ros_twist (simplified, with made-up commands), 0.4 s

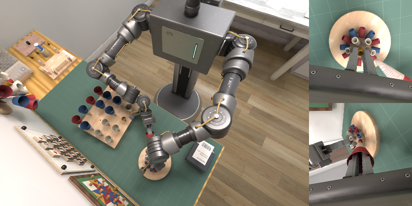R 571 45 96, 67 54 -51, -30 -44 -85, 10. L 674 126 83, 14 -6 -99, -48 -87 -2, 14. Base. Camera 665 190 925, -32 -25 -91, -49 87 -7

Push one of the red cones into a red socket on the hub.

right_twist: {linear: {x: -0.016, y: -0.014, z: 0.008}, angular: {x: 0.00, y: -0.01, z: 0.00}}
right_gripper: {position: 0.007}
left_twist: {linear: {x: 0.001, y: -0.003, z: 0.000}, angular: {x: 0.00, y: 0.00, z: 0.00}}
left_gripper: {position: 0.009}
cmd_vel: {linear: {x: 0.000, y: 0.000}, angular: {z: 0.002}}
